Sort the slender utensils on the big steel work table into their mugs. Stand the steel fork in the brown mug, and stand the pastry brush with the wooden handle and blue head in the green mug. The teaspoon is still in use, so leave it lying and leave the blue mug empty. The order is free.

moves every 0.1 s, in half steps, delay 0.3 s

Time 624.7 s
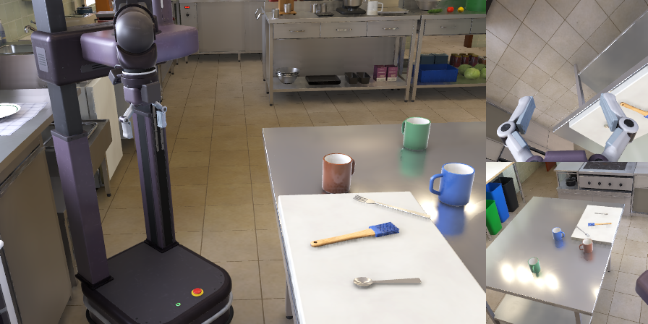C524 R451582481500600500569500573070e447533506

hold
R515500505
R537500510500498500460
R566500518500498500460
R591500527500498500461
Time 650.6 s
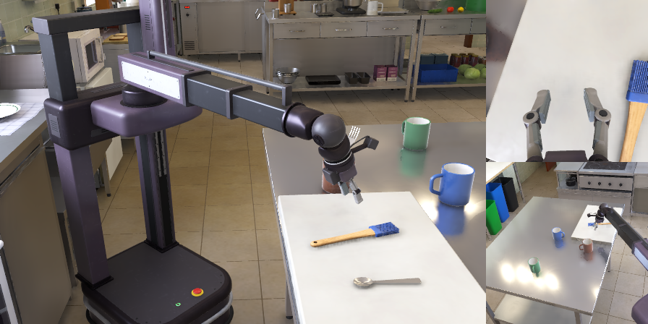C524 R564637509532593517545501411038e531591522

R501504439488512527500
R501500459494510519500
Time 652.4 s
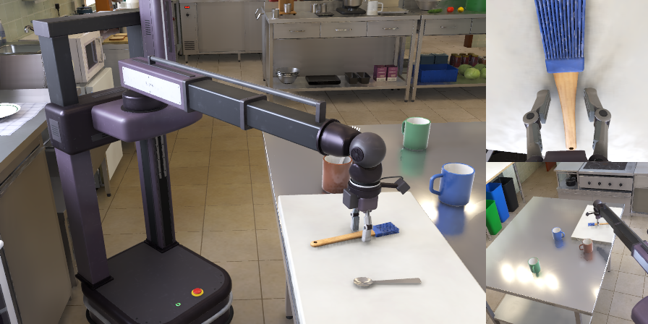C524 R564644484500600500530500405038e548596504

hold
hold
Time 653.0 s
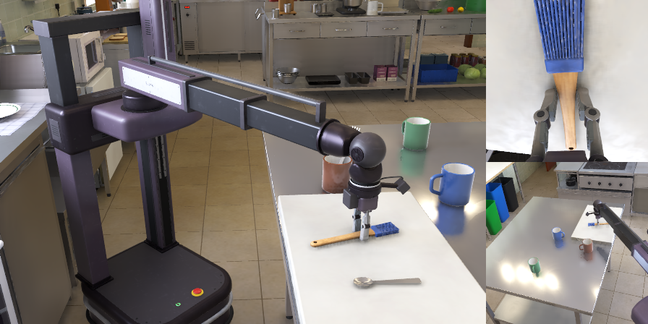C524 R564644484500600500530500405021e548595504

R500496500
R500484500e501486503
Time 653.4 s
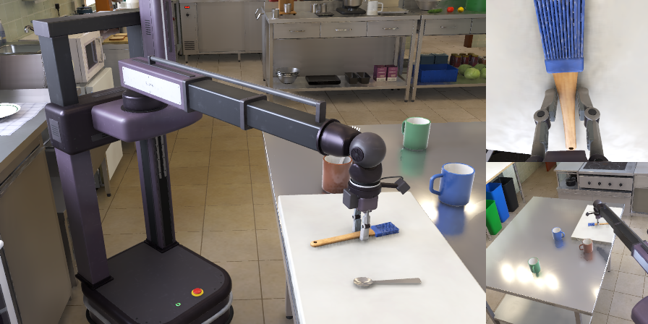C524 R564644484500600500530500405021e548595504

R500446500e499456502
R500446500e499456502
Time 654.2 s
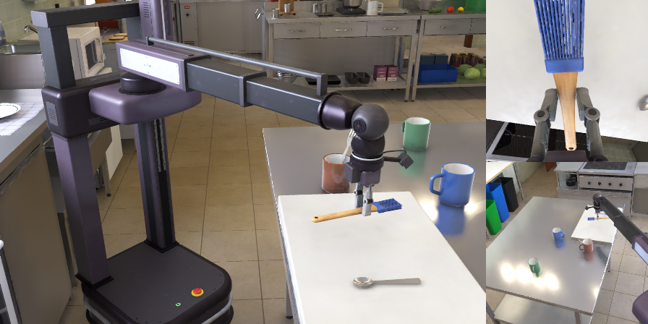C524 R564629484500600500530500405021e548580504

R512500523501498492500
R528498550506496481500
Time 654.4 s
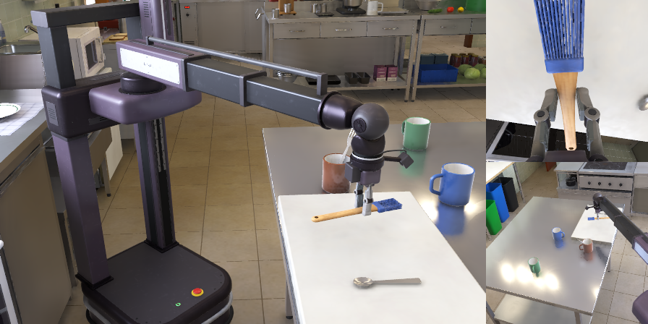C524 R564629484500600500530500405021e548580504

R543494580509492469500
R554488600512492462500
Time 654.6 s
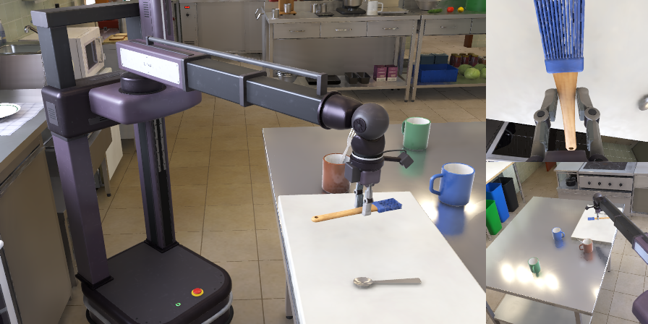C524 R564629485501600501530500405021e548580504

R557482608516492459500
R559476609518490460500
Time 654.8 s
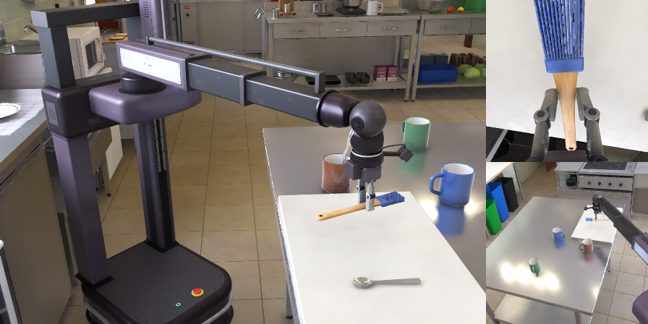C524 R568629491509599503532500405021e548580508

R559472609518490460500
R560466607518490460500
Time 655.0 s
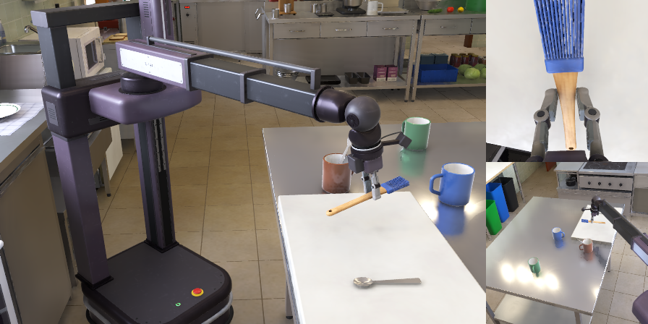C524 R574627503524597509535500406021e547580516

R558460606518492460500
R557456604518492460500
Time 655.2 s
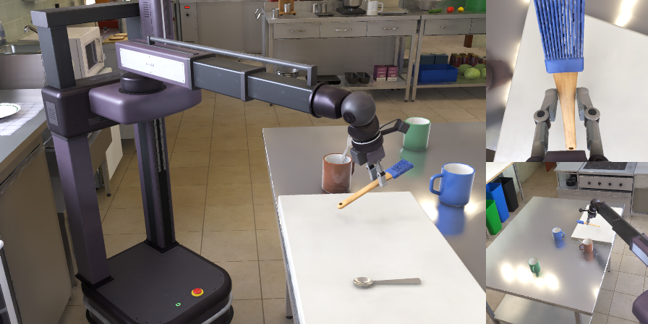C524 R581625515537591516538500408021e546580524

R557454604519490462500
R555452603520490465500
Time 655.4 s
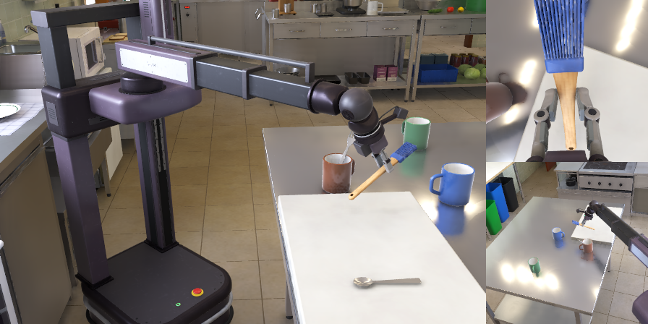C524 R587621526549584523542500409021e546580532

R555452603519492467500
R554454605516492470500
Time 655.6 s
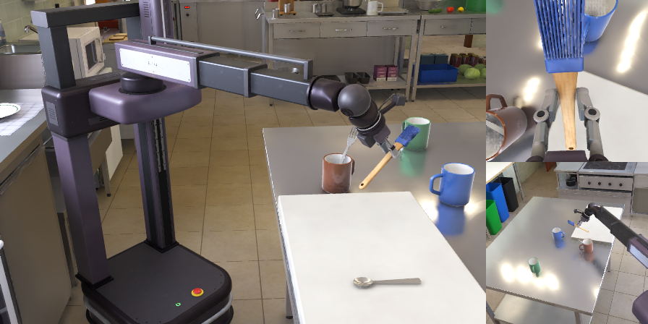C524 R593616538560574529544500410021e546580539

R558458606514490473500
R556464606514490478500
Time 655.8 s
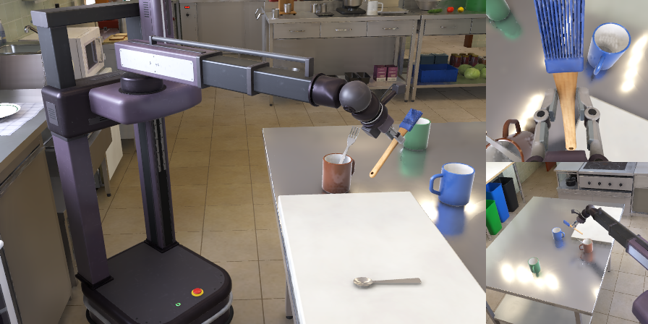C524 R599611549567564536547500412021e547580546

R556470606512490483500
R555476607508490486500
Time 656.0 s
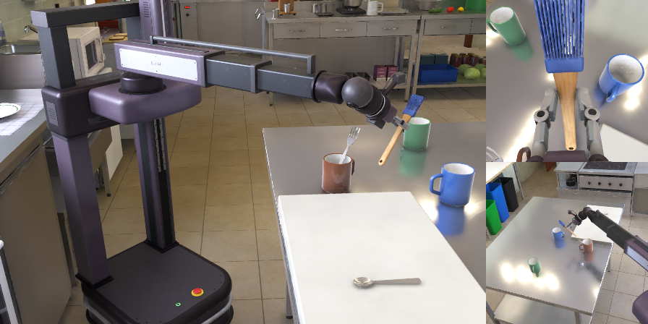C524 R605607560573555542550500413021e550580554

R557482608506490492500
R557488608504492495500
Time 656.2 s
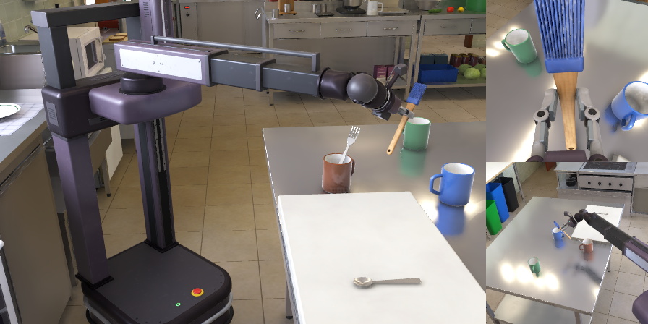C524 R612603572575547547553500415021e554580562

R557492608502492496500
R557496608500490500500
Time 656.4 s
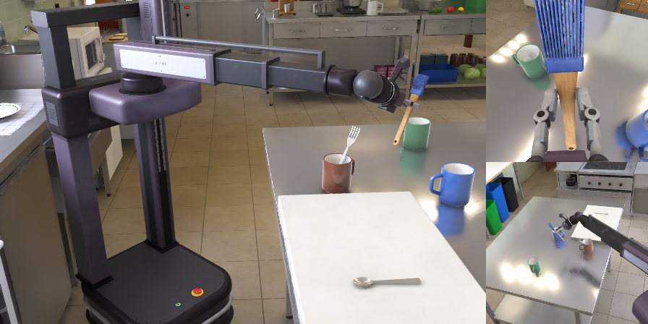C524 R618601583575543551556500417021e559580570

R557498608500490500500
R557500608500490500500
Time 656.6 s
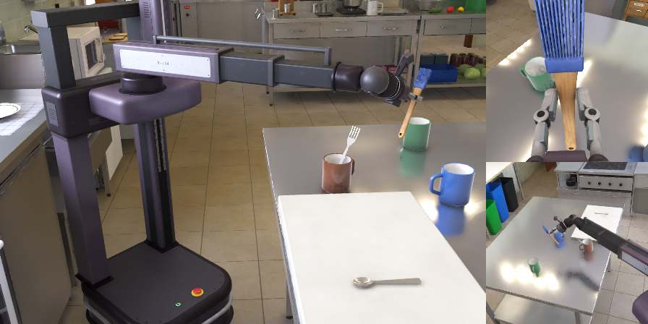C524 R624600595574541554559500419021e565580580

R555500607500490500500
R555500607500490500500
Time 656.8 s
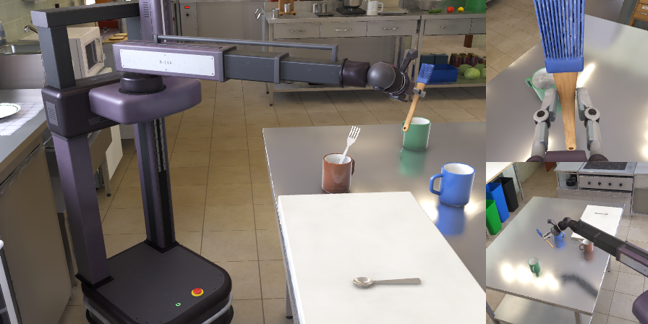C524 R631600607572541556562500421021e571580589

R548500593500492500500
R539500574500494500500
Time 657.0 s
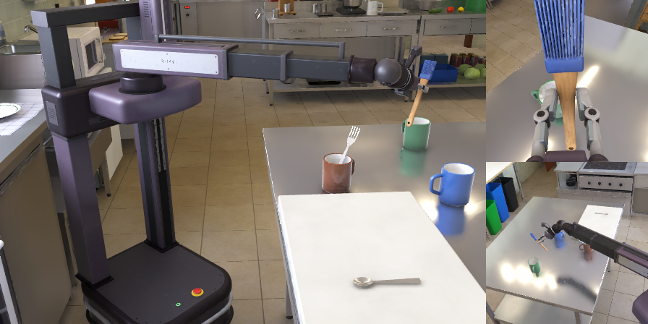C524 R637600619570541559564500424021e578580598

R527498553501496498500
R517498536501496498500
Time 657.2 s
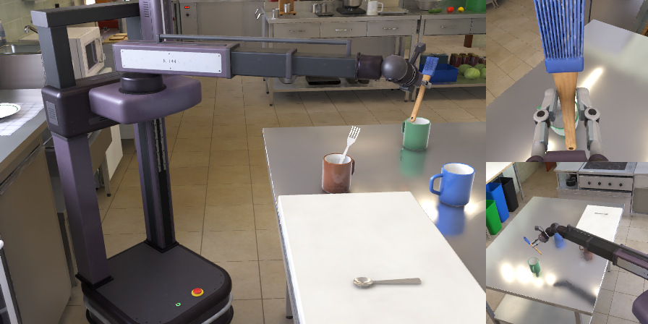C524 R643600630568541561567500426021e584580607

R509500519
hold
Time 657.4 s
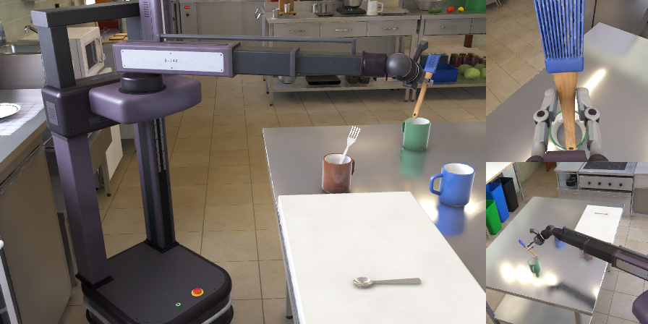C524 R647600638566541562568500427021e589580614

hold
hold
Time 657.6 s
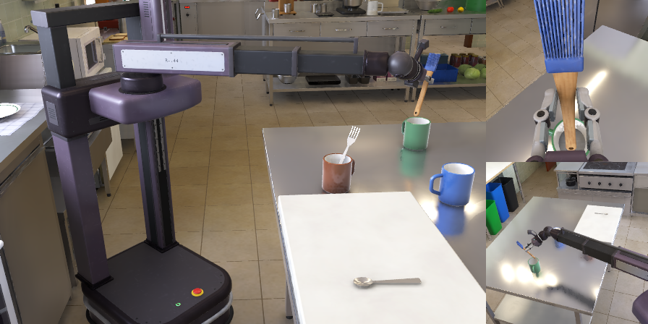C524 R648600641566541563570500428021e592580617

hold
hold
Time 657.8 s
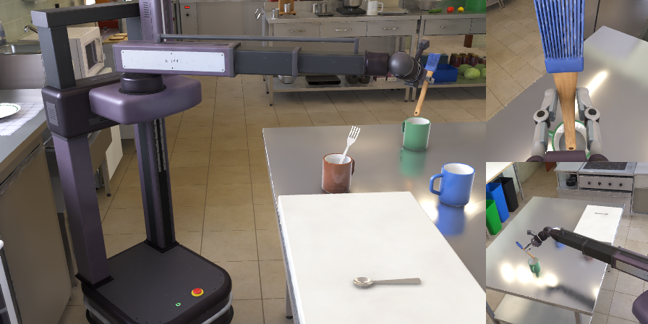C524 R649600641566541563570500428021e592580618

R500502500
R500514500e500514500
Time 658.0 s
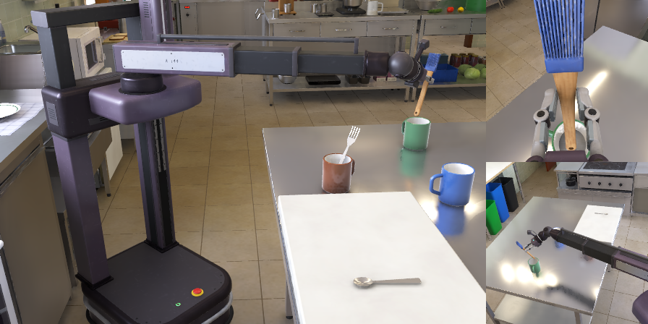C524 R649600641566541563570500428021e592580618

R500530500e500530500
R501544498e500540500
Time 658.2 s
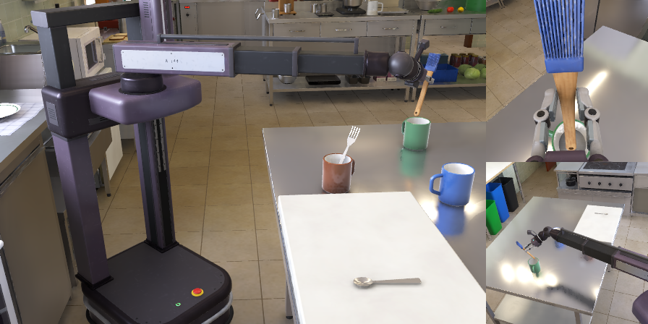C524 R649600641566541563570500428021e592580617

R501556498e502544501
R500556500e502544501
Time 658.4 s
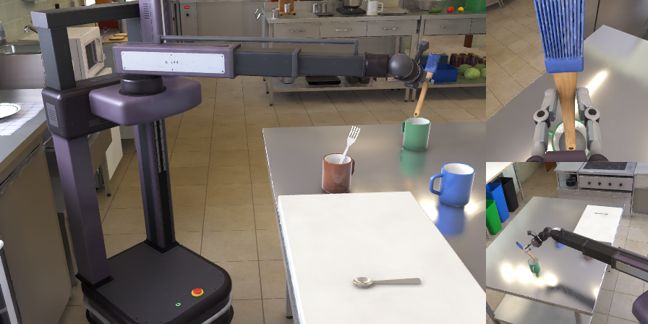C524 R649602641566541563570500428021e592581618

R499552502e501544503
R500552500e499544502
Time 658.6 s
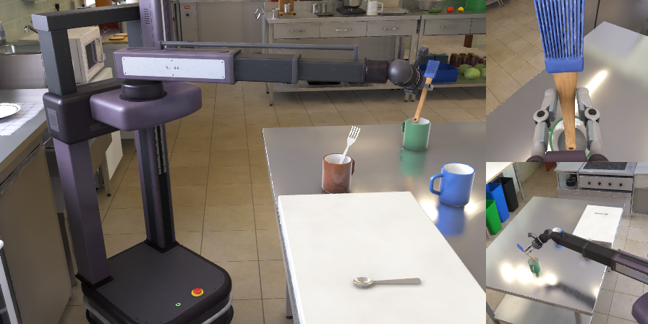C524 R649607641566541563569500428021e592586617

R500552500e500544500
R500550500e500544500
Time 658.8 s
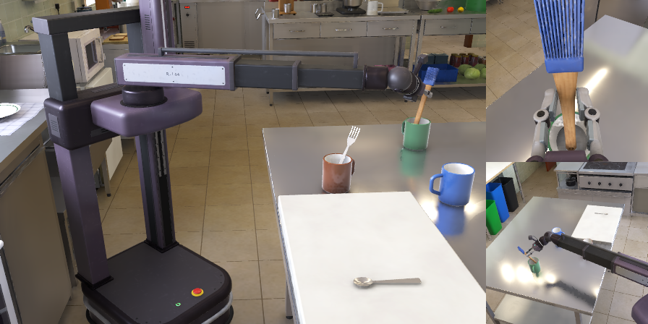C524 R649613641565542563570500428021e592591618

R500546500e498544499
R500536500e497544497
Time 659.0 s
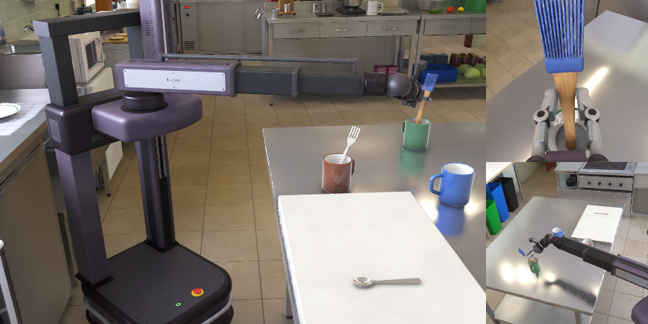C524 R649618641565542563569500428021e592596618

R500520500e498526499
hold
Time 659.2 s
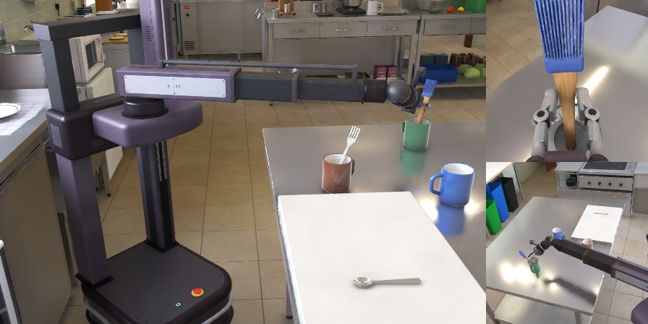C524 R649623641565542563570500428021e592601618

R499500497499500502500
hold
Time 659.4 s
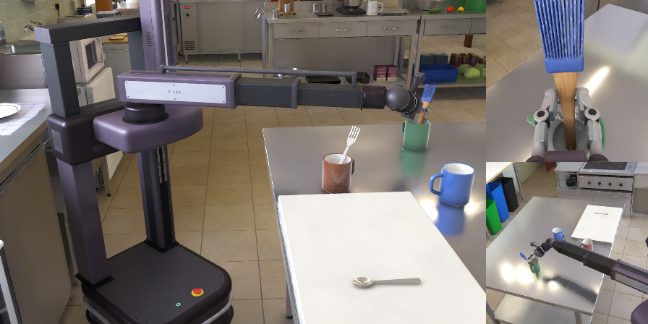C524 R649626641566540563570500428021e592606618

hold
R500500500500500500529
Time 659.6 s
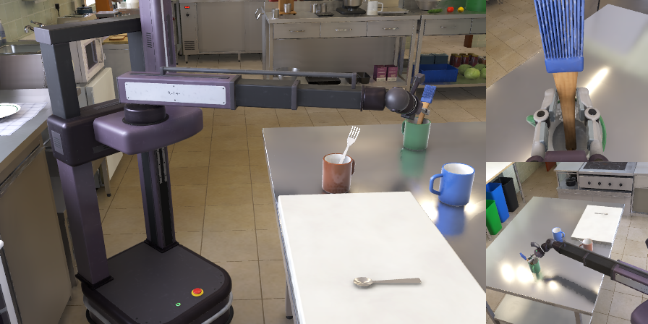C524 R649626641566540563570500428021e592607618

hold
hold
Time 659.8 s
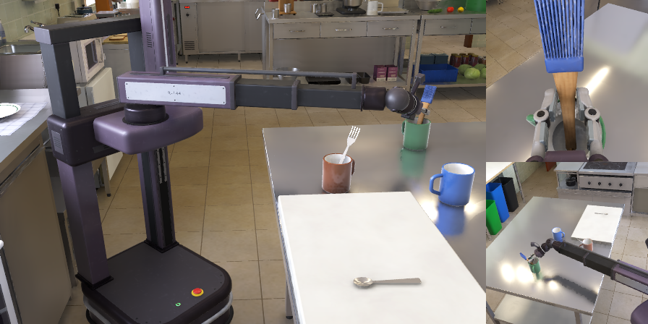C524 R649626641566541563570500428021e592607617

hold
hold
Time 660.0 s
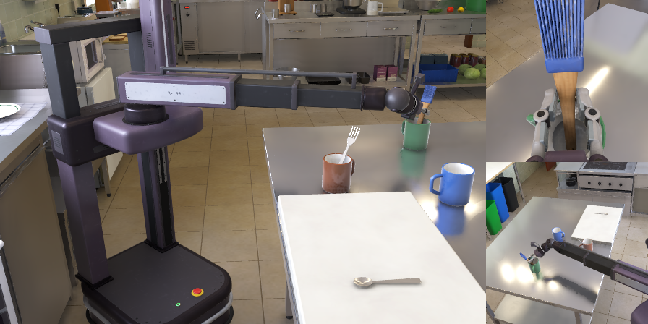C524 R649627641566541563570500428023e592607617

hold
hold
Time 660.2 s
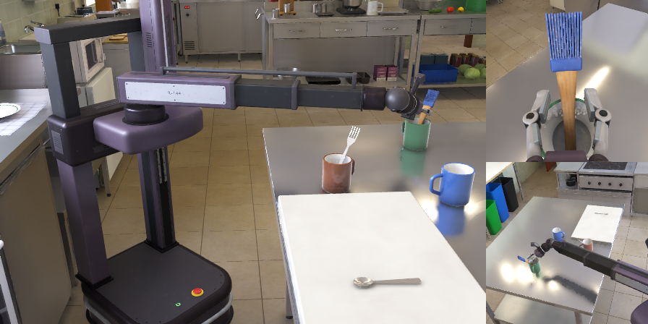C524 R649627641566541563570500428044e592607617

R491500492
R478500480
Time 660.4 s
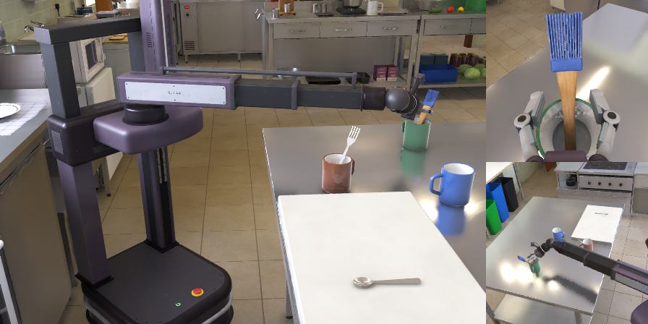C524 R649627641566541563570500428050e592607617

R474498475
R477498479
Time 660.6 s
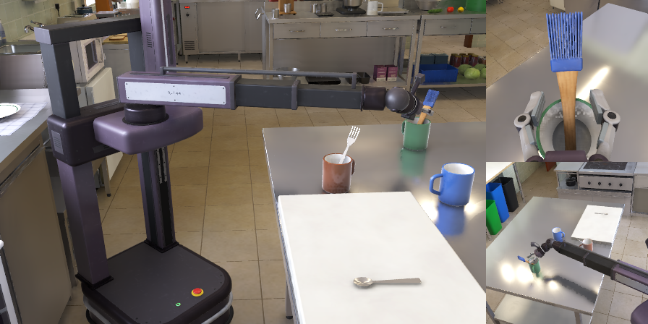C524 R649627641566541563570500428050e592607617

R486500487
hold
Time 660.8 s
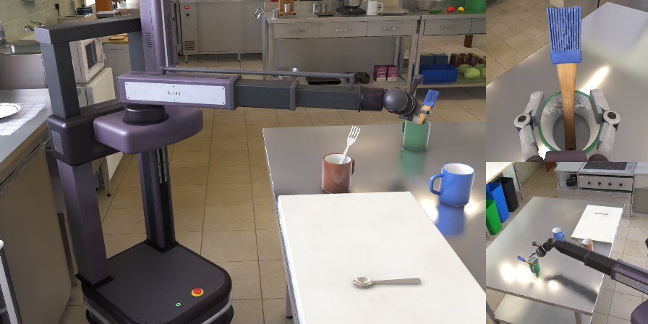C524 R646626638566541563569500428050e590607616

hold
R500500500
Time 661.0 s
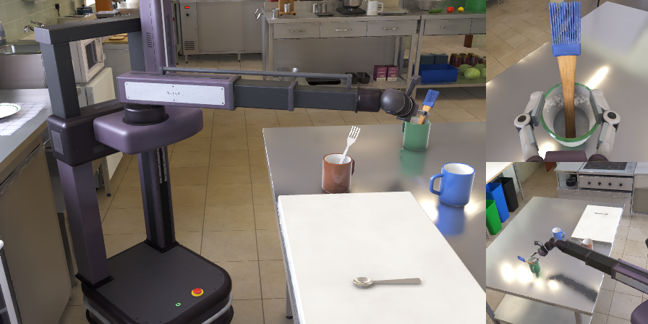C524 R643626636566540563569500428050e588607614

R500494500
R500482500e500482500
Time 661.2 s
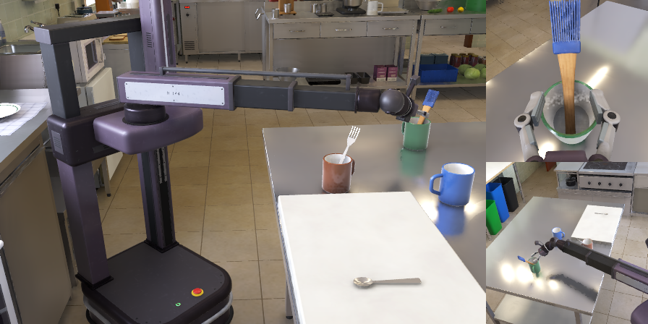C524 R643626636566541564570500428050e587607613

R500466500e500468500
R500452500e498458499
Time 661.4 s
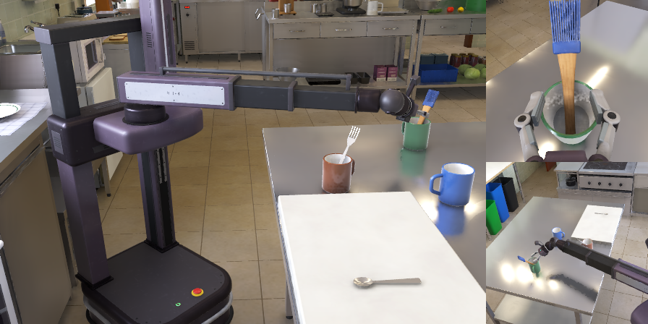C524 R643626636566541564570500428050e587607613

R500442500e496456498
R500444500e496456498
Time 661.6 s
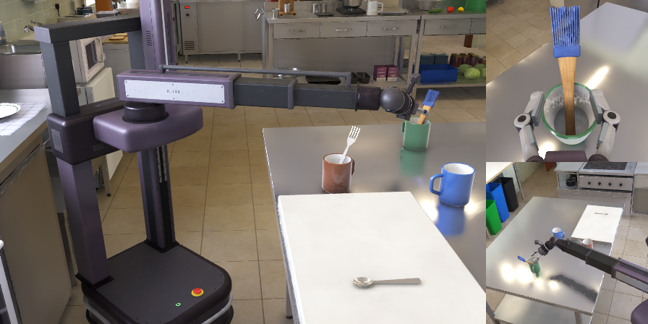C524 R643624636566541563570500428050e587605613

R500448500e498456499
R500450500e498456499
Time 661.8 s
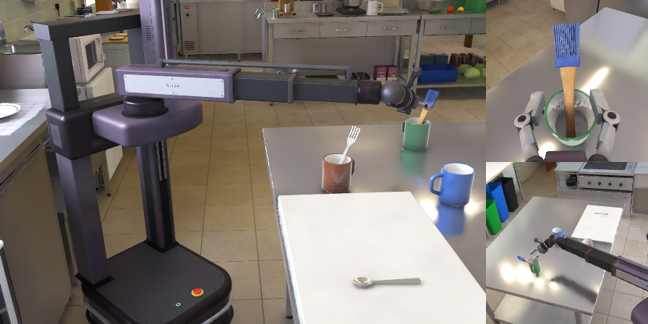C524 R643619636566540564570500428050e587600613

R500448500e498456499
R500452500e500456500
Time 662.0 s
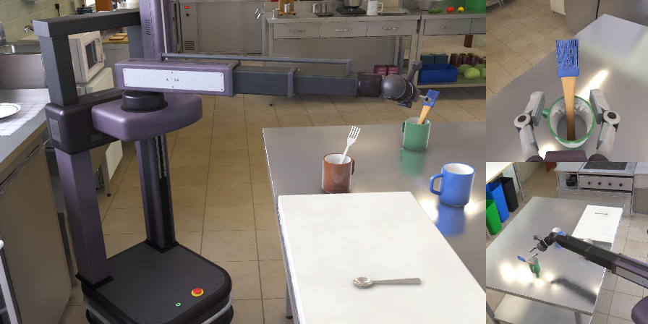C524 R643613636566539564570500428050e587595613

R500460500e502456501
R500476500e502470501
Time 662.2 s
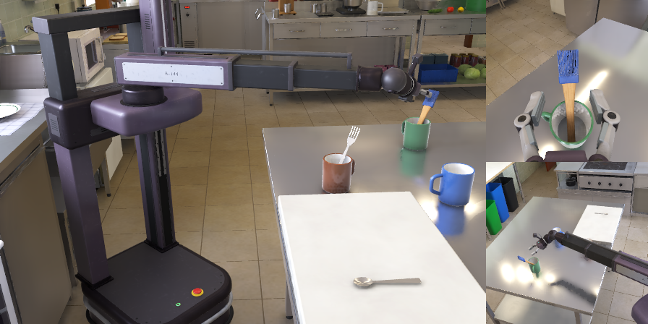C524 R643608636566539564570500428050e587590613

hold
hold
